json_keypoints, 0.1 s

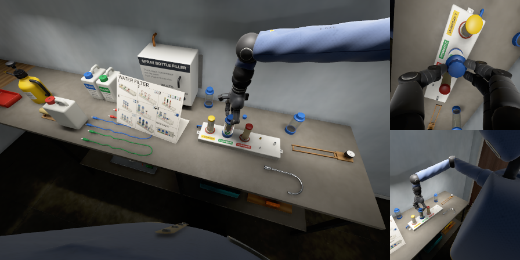R 723 -1 182, 0 0 -100, 95 32 0, 37, tips 0 -29 175, 15 30 176, -15 30 177. Base. Camera 130 17 823, 58 17 -80, 28 -96 0
{"arm": {"points": [722.7, -1.2, 302.0, 696.4, -10.2, 181.9, 749.9, 8.2, 182.2], "thumb": [0.0, -29.0, 175.2], "index": [15.2, 29.7, 176.2], "middle": [-15.2, 30.4, 176.9]}, "base": [0.0, 0.0, 0.000]}

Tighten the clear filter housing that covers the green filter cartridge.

{"arm": {"points": [723.7, -1.6, 301.7, 703.2, -20.1, 181.6, 744.7, 17.8, 181.8], "thumb": [0.0, -29.1, 175.2], "index": [15.2, 28.9, 176.4], "middle": [-15.2, 29.4, 177.0]}}
